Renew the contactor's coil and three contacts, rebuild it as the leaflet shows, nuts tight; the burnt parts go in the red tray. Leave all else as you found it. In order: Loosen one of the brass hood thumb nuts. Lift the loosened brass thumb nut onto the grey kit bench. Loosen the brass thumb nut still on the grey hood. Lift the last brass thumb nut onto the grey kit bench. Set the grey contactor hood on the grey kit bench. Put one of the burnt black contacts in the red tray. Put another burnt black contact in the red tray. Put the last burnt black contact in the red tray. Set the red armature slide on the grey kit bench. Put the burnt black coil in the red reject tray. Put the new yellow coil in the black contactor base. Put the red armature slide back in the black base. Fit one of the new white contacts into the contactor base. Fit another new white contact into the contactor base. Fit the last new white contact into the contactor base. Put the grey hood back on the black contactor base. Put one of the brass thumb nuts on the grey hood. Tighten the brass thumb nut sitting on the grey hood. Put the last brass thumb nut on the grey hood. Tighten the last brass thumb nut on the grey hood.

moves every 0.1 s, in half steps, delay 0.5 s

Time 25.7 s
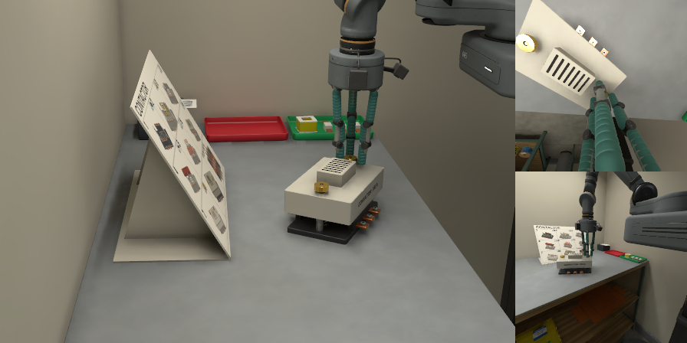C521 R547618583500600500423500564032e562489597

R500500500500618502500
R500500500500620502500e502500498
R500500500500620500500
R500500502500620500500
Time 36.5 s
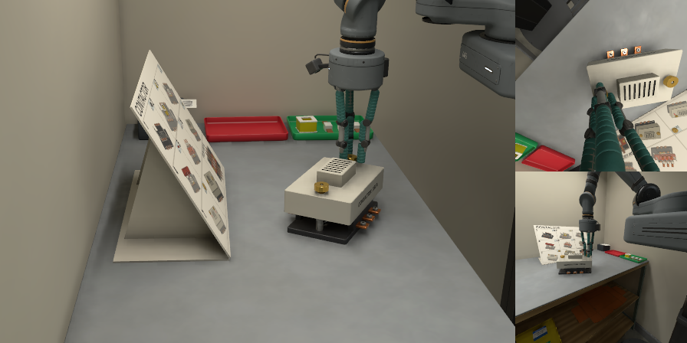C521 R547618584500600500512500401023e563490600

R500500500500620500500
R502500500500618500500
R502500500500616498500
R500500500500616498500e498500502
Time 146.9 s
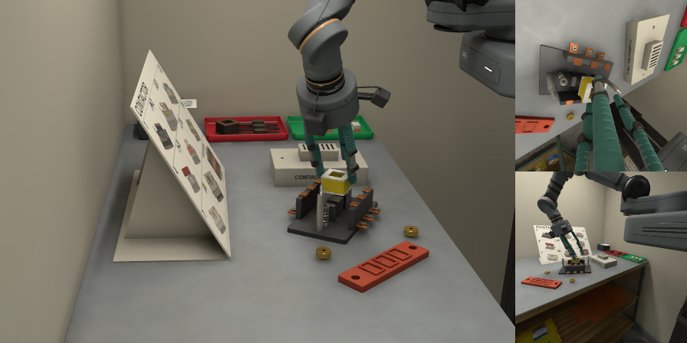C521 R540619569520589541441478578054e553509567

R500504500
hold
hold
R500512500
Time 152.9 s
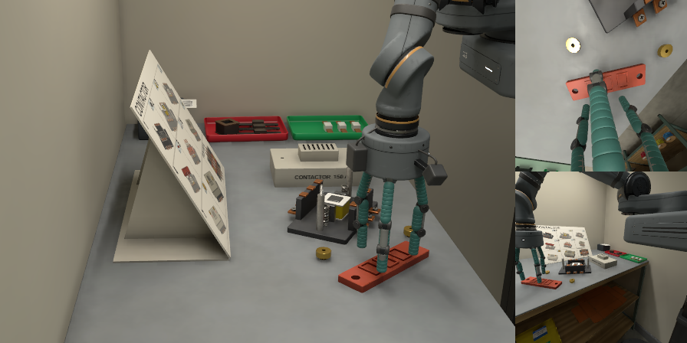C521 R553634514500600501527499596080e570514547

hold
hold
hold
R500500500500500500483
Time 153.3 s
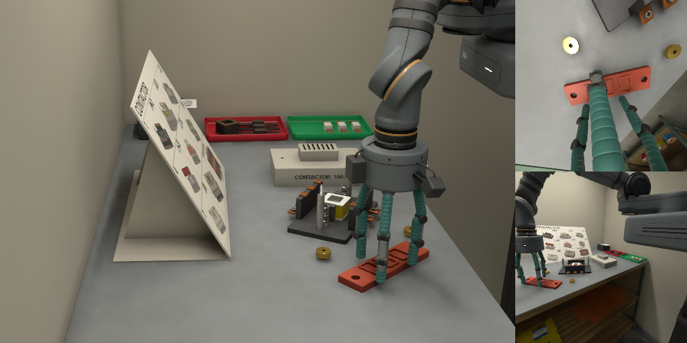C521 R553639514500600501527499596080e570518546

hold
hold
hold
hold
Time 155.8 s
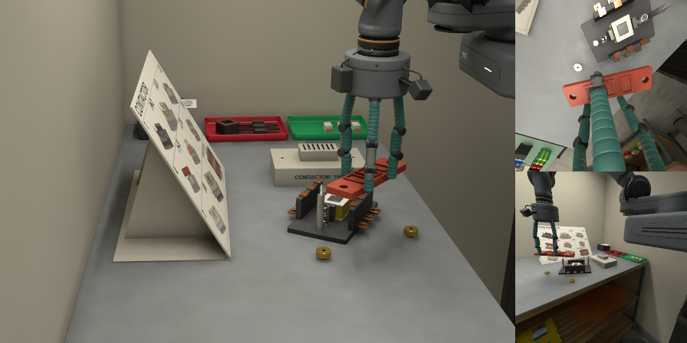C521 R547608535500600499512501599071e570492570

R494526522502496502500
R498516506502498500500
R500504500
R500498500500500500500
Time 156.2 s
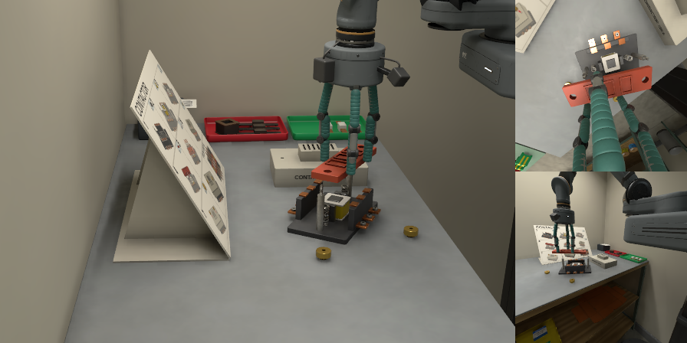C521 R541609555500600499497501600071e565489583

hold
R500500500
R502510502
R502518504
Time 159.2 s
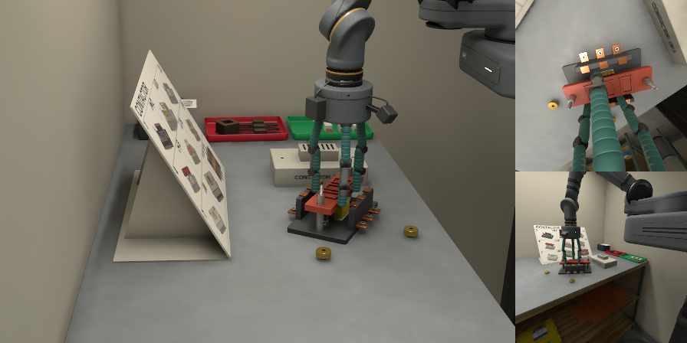C521 R539627562500600500493500600072e556500579

R502474502
hold
hold
hold
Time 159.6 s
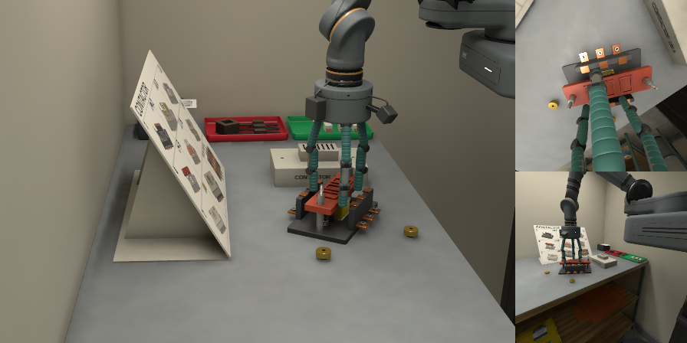C521 R539626562500600500493500600080e556499580

hold
hold
hold
R500500498
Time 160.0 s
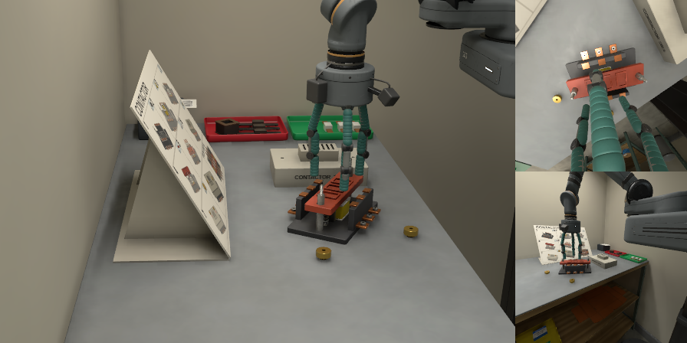C521 R539620562500600500493500600080e559494582

hold
hold
hold
R500480500500500500460
R500460504500500500460
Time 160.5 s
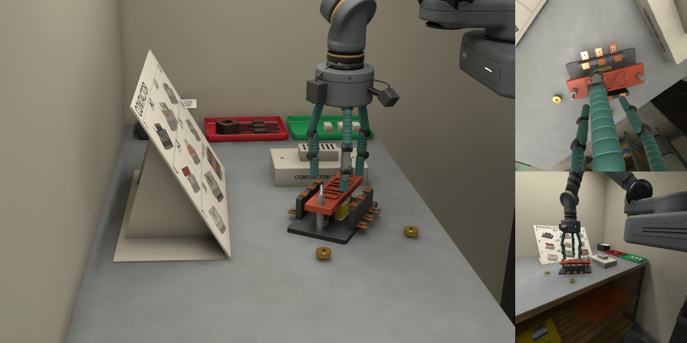C521 R539620562500600500493500600080e559494582

R502452524500504502460
R503454548500510502460
R503468576502516502460
R502486600502522502467
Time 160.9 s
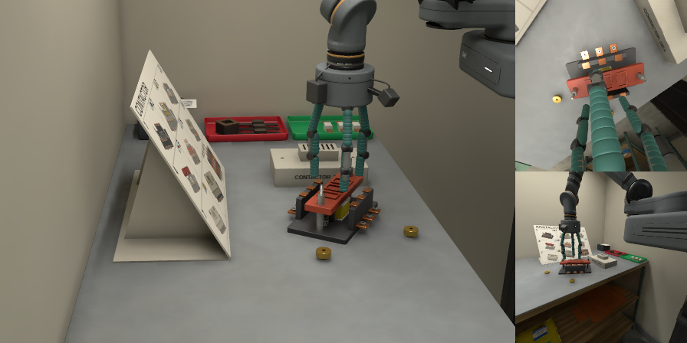C521 R539620562500600500493500600080e559494582

R502494608504522504500
R504496608504522504500
R504498608504522504500
R504500610504522502500e501492574
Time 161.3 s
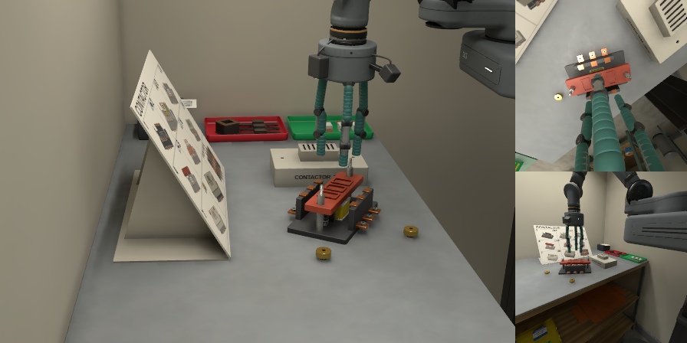C521 R540610569499600500498500600055e563487589

R504502610504522502500e506498584
R504502612504524502500e508500584
R504502610504522504500e512502580
R504504606504522504500e516508582
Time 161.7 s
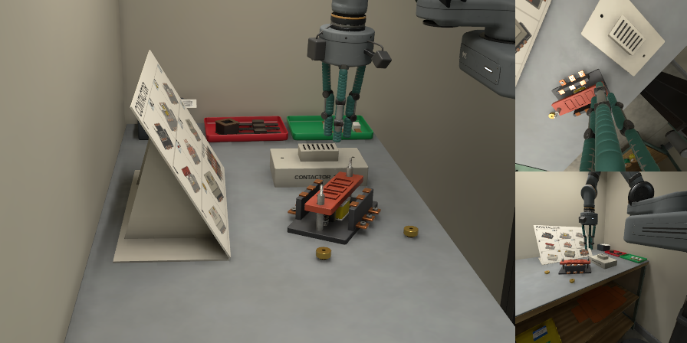C521 R541608592496600502514499599026e565482603

R506504606506522502500e520508580
R506506610504522502500e520508580
R504508608504522502500e521512578
R504508608504522502500
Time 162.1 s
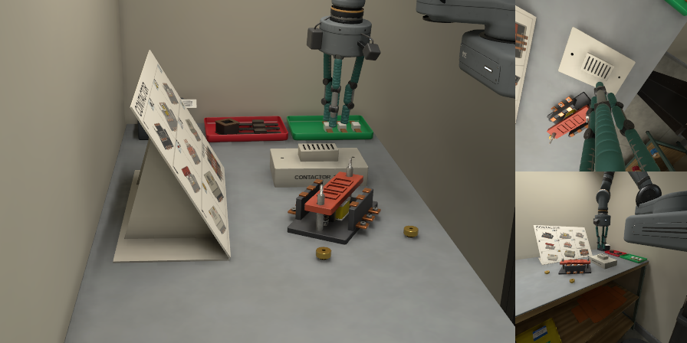C521 R542609616495600505531497595026e566481621

R504510608504524502500
R502512608506524502500
R502514608506522504500
R504516608506522504500
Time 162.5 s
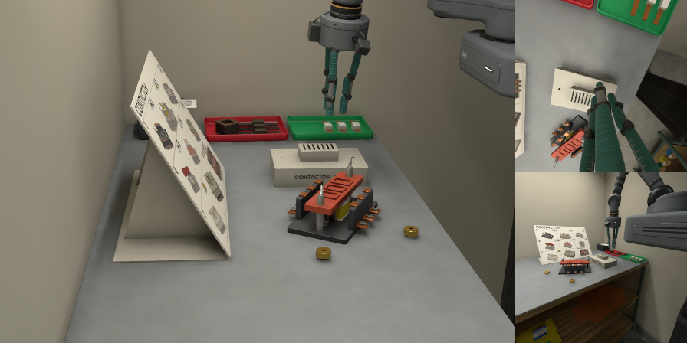C521 R544610639494599509546495588026e570482638

R504518608506522502500
R504522608506522502500
R502528604506522502500
R502534600506522502500
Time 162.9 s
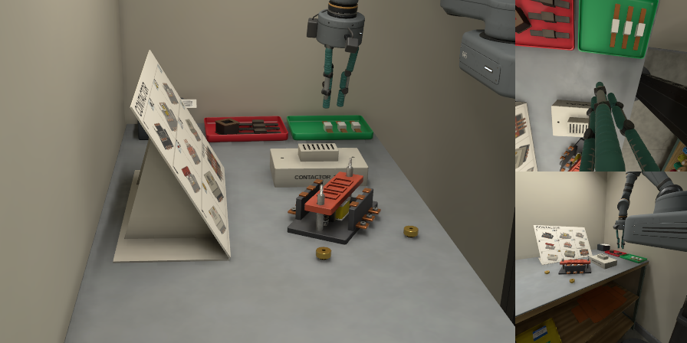C521 R545613662495599513561493579026e572485653

R502542584506520502500
R501548562504518502500
R501548534504512502500
R498542510
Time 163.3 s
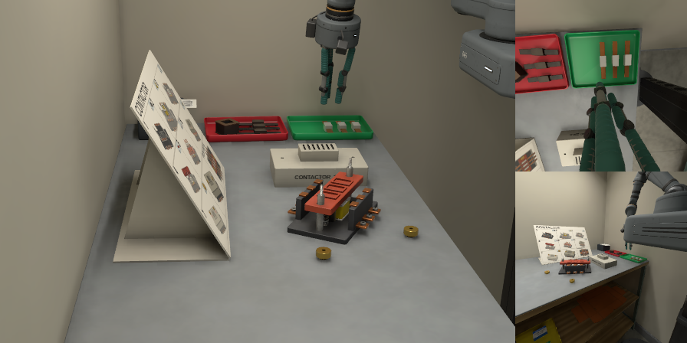C521 R547618686496598517573491568026e573490668

R496524500
hold
hold
R500500498
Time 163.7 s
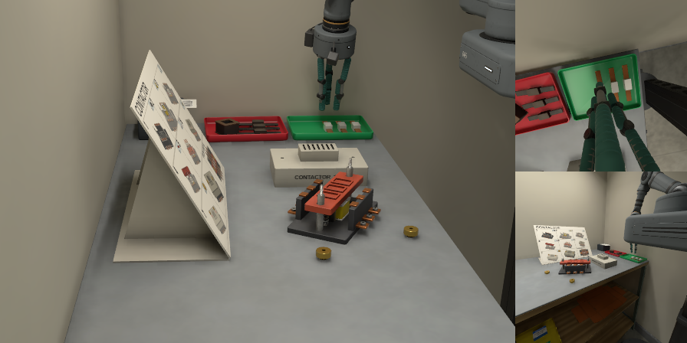C521 R548627702498598520582490556026e571499680

hold
hold
hold
hold
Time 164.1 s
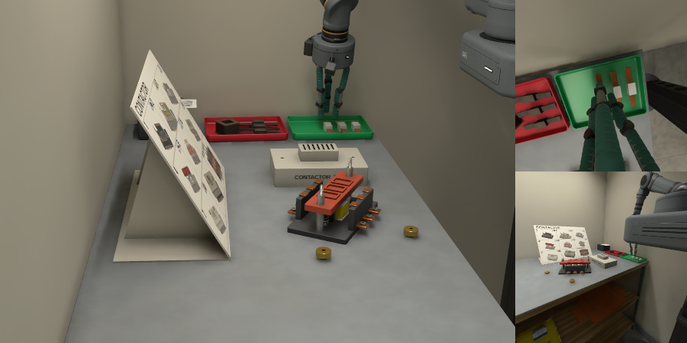C521 R548632702498598521582490556026e571505681

R502508498
R502518498
R502526498500498500500
R500528500
R500518500
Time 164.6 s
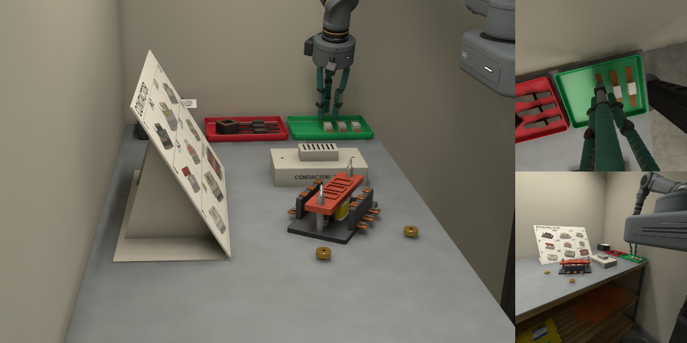C521 R548632702498598521582490556026e571505680

R500506500
hold
R500500500
R500500500500500500488
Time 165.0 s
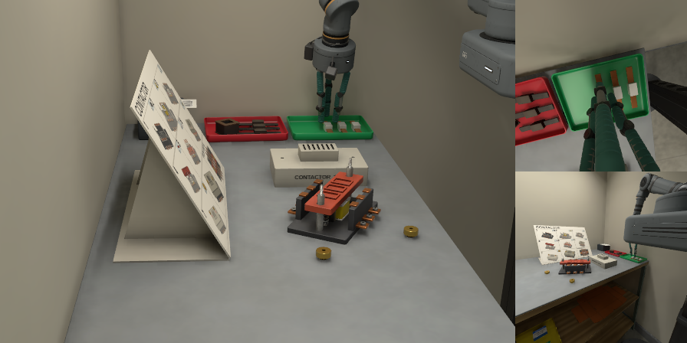C521 R548635702498598521582490556026e570508680

hold
hold
hold
hold
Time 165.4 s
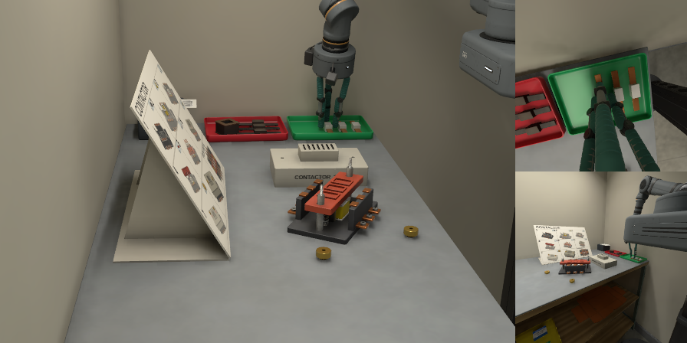C521 R548637702498598521582490556026e570510681

hold
R500498500
R500482500
R500462498
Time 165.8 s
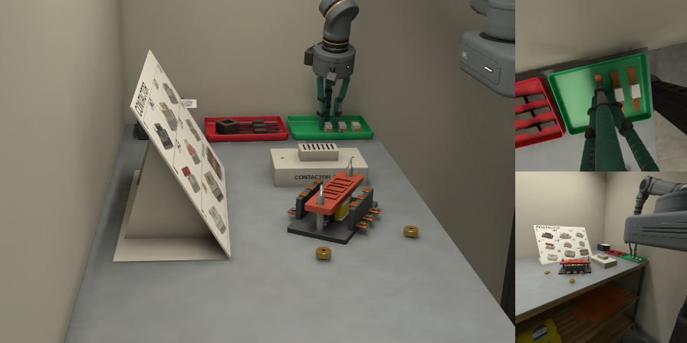C521 R548638702498598521582490556022e570510681

R500438492500498498500
R500426482500494498500
R497432452500486498500
R494444422500482498500
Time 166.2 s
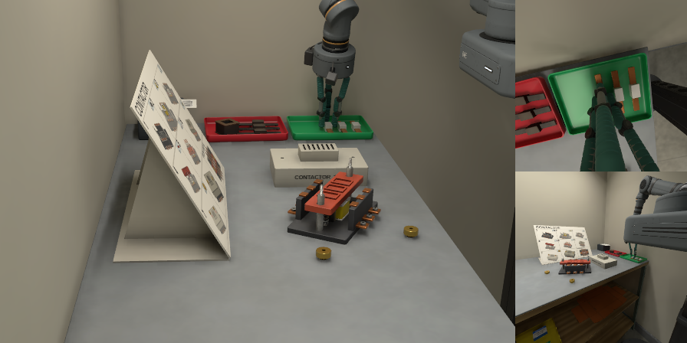C521 R548637702498598521582490556021e570510681

R492458402500480498500
R490470396500478500500
R490478396498478500500
R492480396498478498500
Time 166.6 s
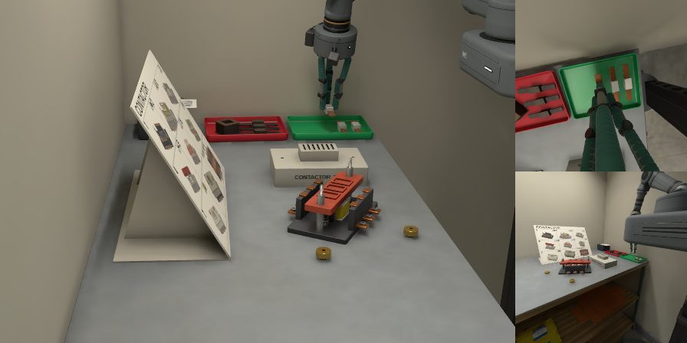C521 R548623699497598521580490559021e573499678

R492484394498478498500
R492486392500478498500
R490488392500478500500
R490488394498480500500
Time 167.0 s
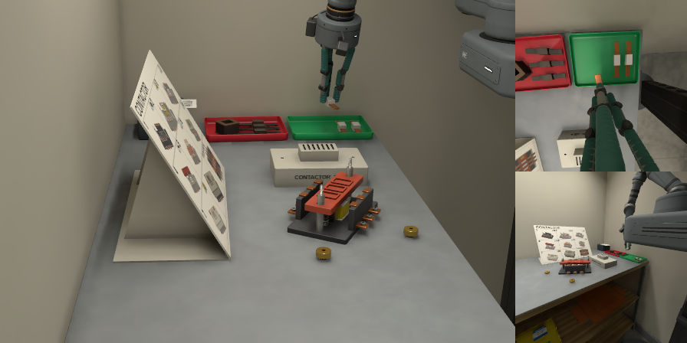C521 R545615678493598521570489571021e575490665

R490490394498478500500
R490492394498478498500
R492494394500478498500
R492494394500480500500
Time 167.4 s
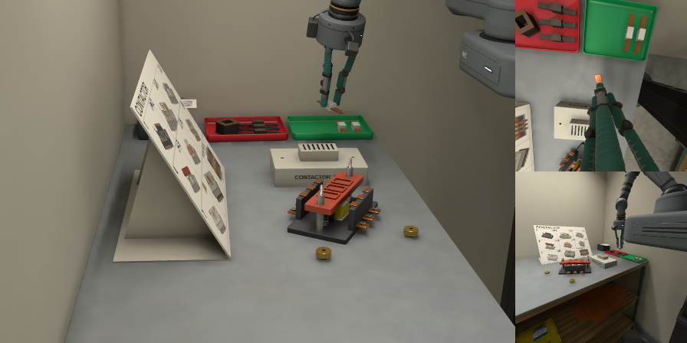C521 R543611656491598520557489581021e575486650

R490496394498478500500
R492496396498478500500
R490498396498478500500
R490498394498480500500
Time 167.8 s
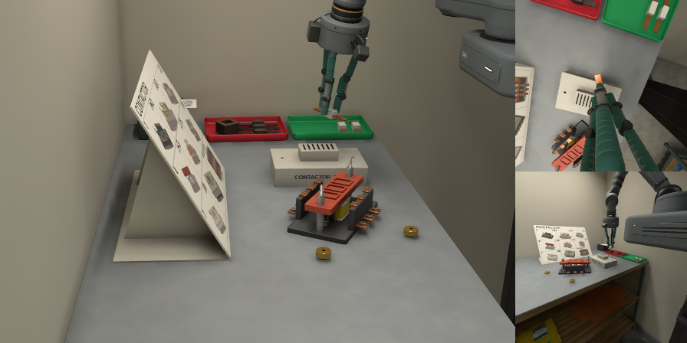C521 R540609633488598517543489590021e574485636

R490500394500480500500
R490500392500478500500
R490502394498478500500
R490504394498478502500
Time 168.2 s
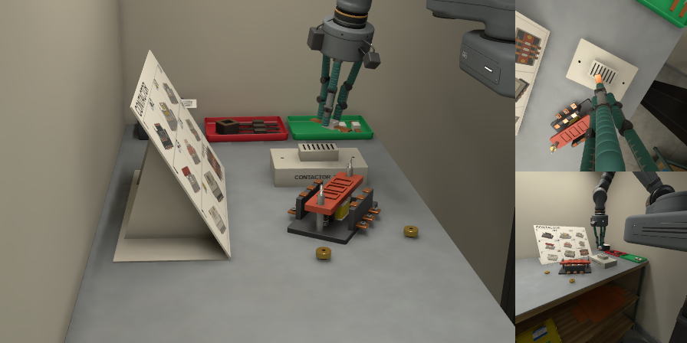C521 R538608610486598515528489595021e573486622

R492506396498478502500
R492510400498478500500
R492524420498484500500
R493536446498490502500
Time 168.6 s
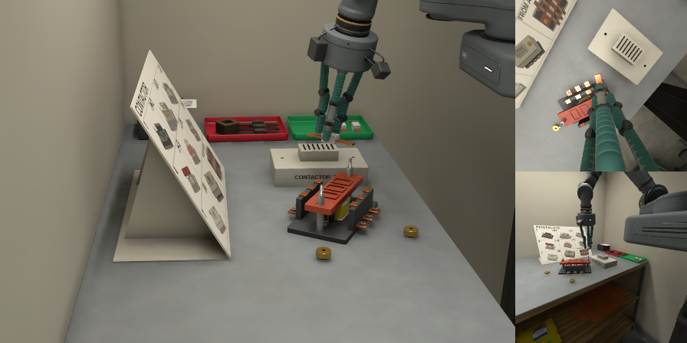C521 R536608586484598513512489599021e571489608

R497542474498494502500
R500538494
R500524502
hold
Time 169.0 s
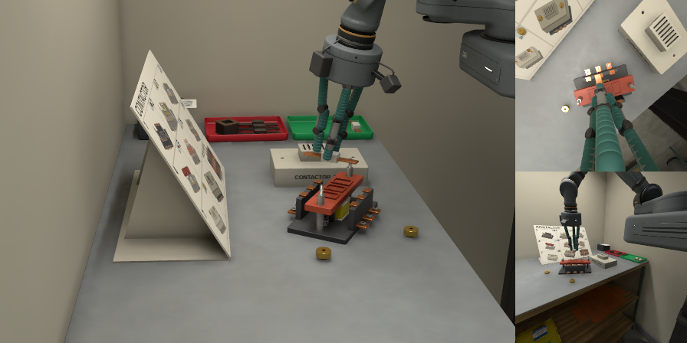C521 R533610565482598510497489599021e569494593

hold
hold
R502512500
R502524498
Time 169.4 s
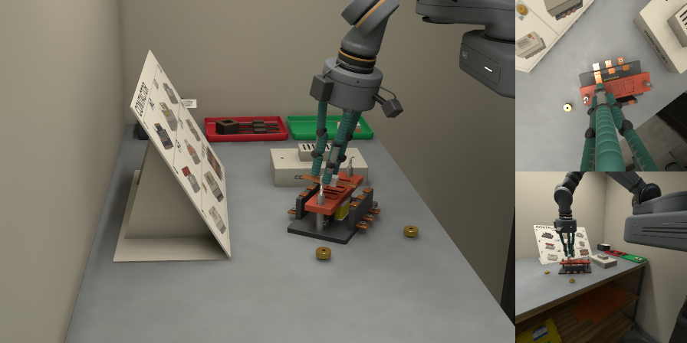C521 R533618559481598509493490599021e567501586

R500524498
R500516500
R500508500
hold
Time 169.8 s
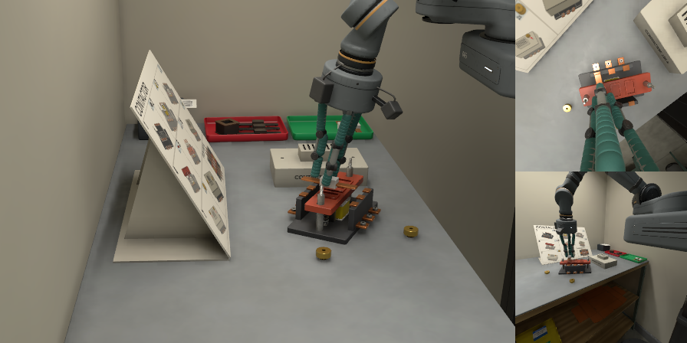C521 R533619560481598509493490599021e567501586

hold
R500502500502500498510
R500502500502500500505
R500500500500500500500
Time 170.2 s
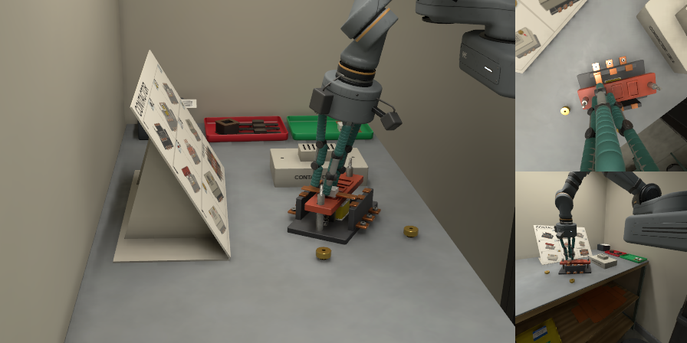C521 R533624559481598509494490599021e566504584

hold
R500490502
R500474502
R502452504
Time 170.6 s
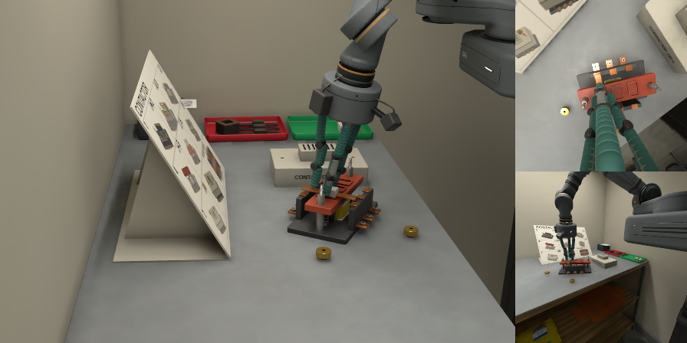C521 R533624559482598509493489599025e565505584

R502434510500502500500
R503440538500508500500
R505466576502516500500
R508486600502520500500
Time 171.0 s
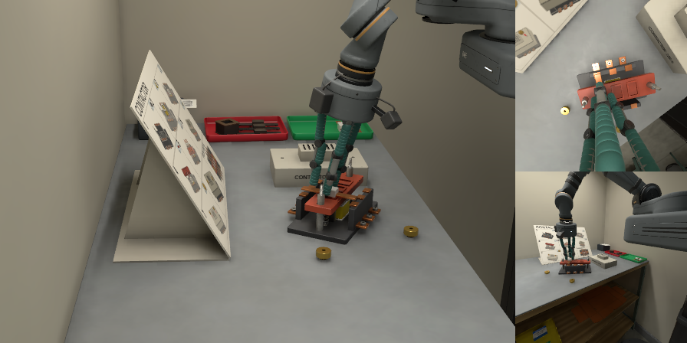C521 R533622560481598509493490599027e566504584

R508494606500522500500
R510496606500522498500
R512498606502522498500
R512498606502522500500
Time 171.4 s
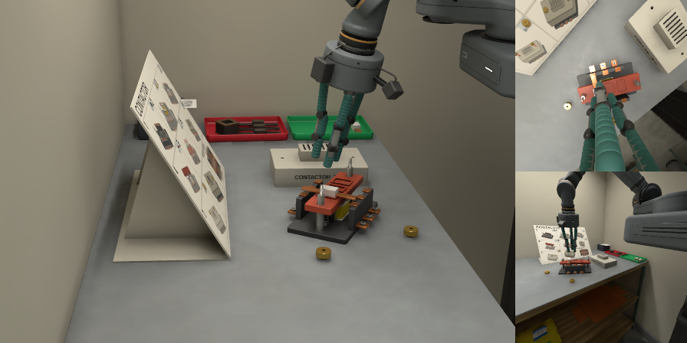C521 R534610565481598509497490599027e568495590

R510500606500520500500
R512502606500520500500
R514502608502522498500
R514502606502522498500
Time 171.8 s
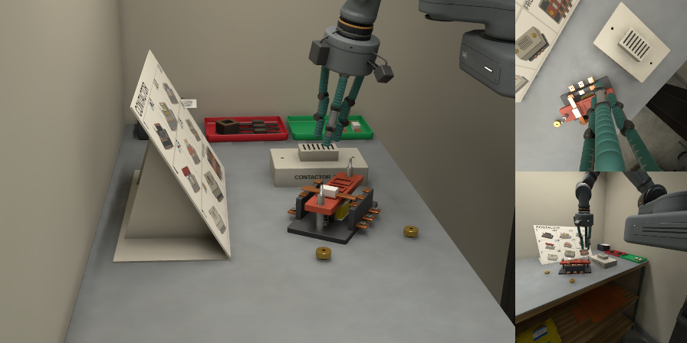C521 R536609588484598512513490599027e570490605

R514504606502522500500
R514506604500520500500
R516506604500520500500
R516508606502522500500
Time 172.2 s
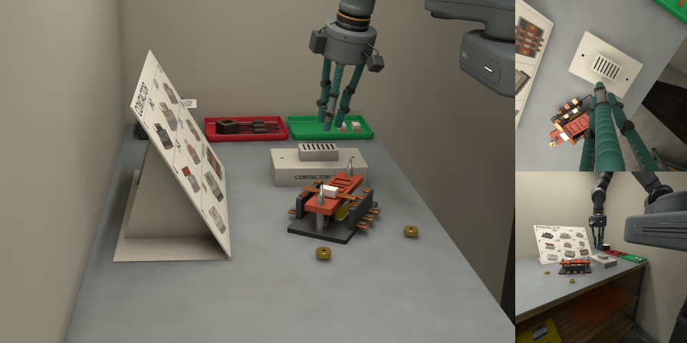C521 R539609611485598515529490595027e572486619

R516508606502522500500
R516510604502522500500
R516512604502522500500
R516514604500522500500
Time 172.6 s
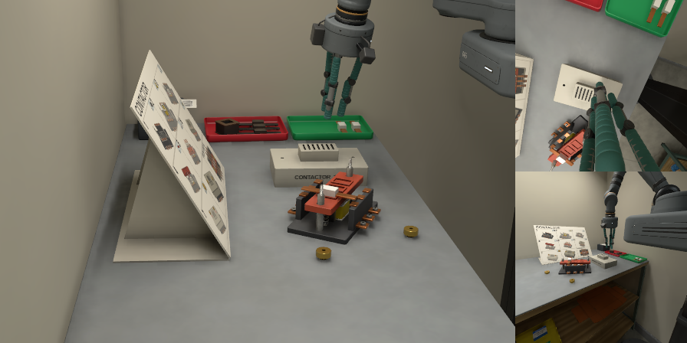C521 R543610634488598516543490590027e574485633

R518516604500520500500
R520518604502520500500
R520520602502520502500
R518524600502522502500
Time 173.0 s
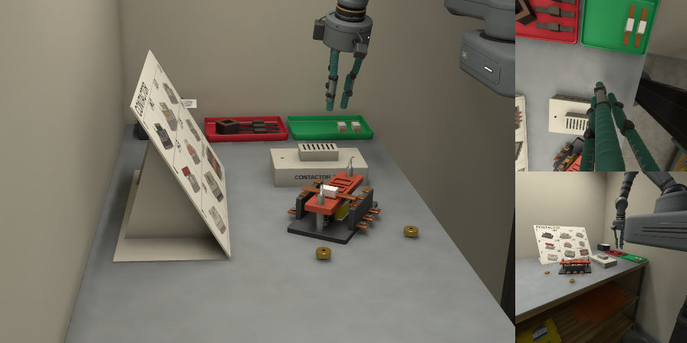C521 R547612657491598519557489581027e576485647

R518528598502522500500
R516536588500520500500
R513544570500516500500
R509546546502512500500
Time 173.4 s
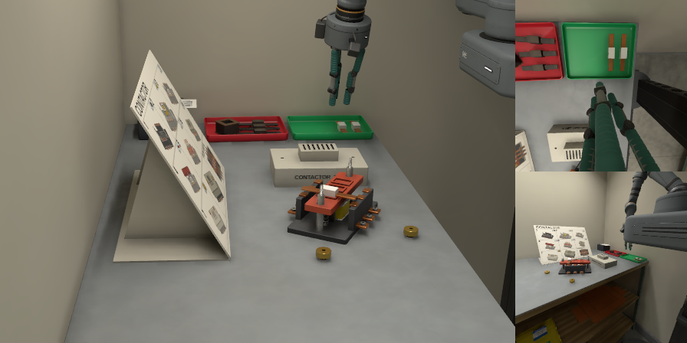C521 R551616679495598519569490571027e577488662

R502544520
R500532502502502502500
R500514498
hold
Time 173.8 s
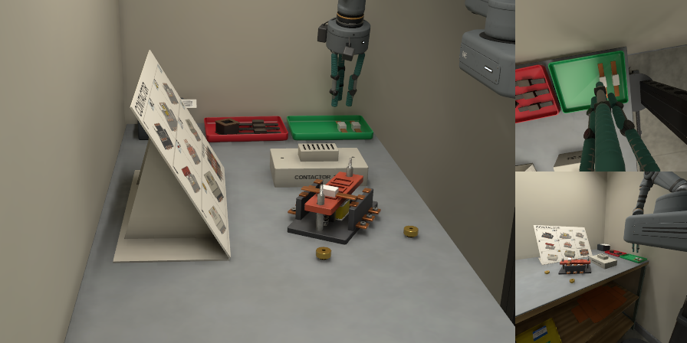C521 R556623699498598520580490560027e578494677

hold
R498500500
hold
hold
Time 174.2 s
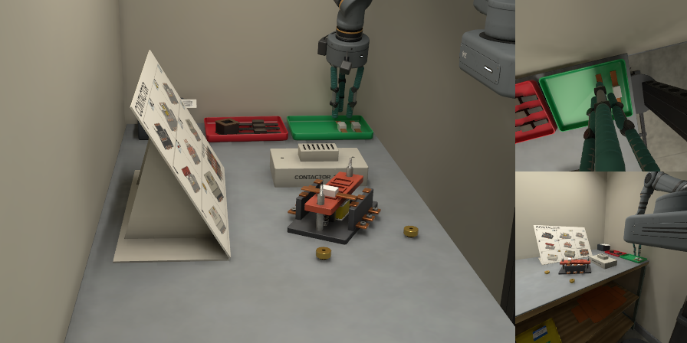C521 R557632703499598521582489556027e577503682

R498500498
hold
R498500500
hold
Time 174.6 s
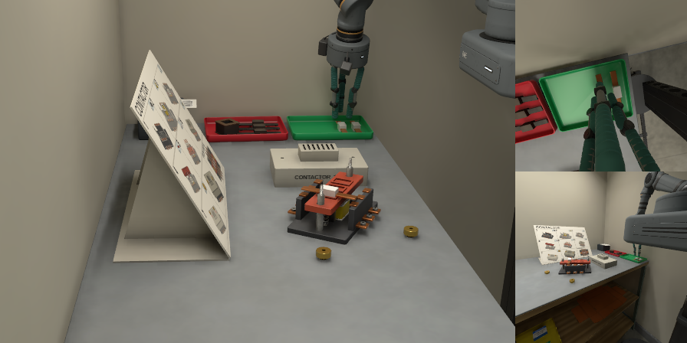C521 R557632703498598521582490556027e577504682

hold
R504510498
R506520496
R504526498
R500528500
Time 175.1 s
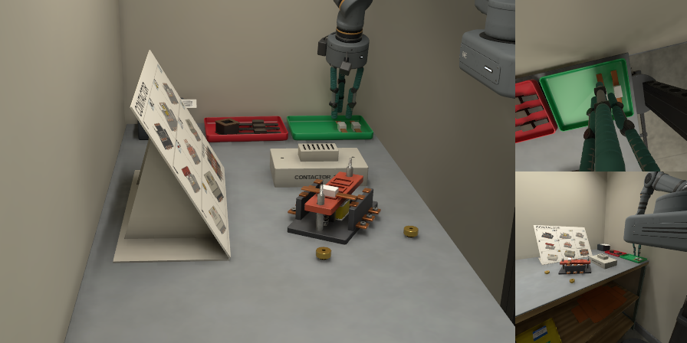C521 R556632703498598521582490556027e577504682

R500520500
hold
hold
hold
